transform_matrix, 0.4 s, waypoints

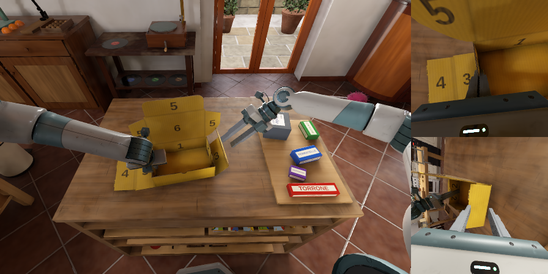R 591 -178 114, -3 71 -71, 4 -70 -71, 52. L 581 136 19, 39 2 -92, 5 -100 0, 2. Base. Head -9 49. Camera 131 -13 689, 65 -10 -75, -15 -99 0
right matrix: 0.999 0.037 -0.034 0.591 0.051 -0.704 0.708 -0.178 0.002 -0.709 -0.705 0.114; gripper: 0.052
left matrix: 0.918 0.049 0.394 0.581 0.044 -0.999 0.021 0.136 0.395 -0.002 -0.919 0.019; gripper: 0.002
base: 0.000 0.000 0.000
head: -0.150 0.851

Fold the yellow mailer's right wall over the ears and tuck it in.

right matrix: 0.999 0.036 -0.035 0.589 0.051 -0.705 0.707 -0.138 0.001 -0.708 -0.706 0.072
left matrix: 0.921 0.051 0.385 0.579 0.043 -0.999 0.029 0.137 0.386 -0.010 -0.922 0.009; gripper: 0.000
head: -0.152 0.850
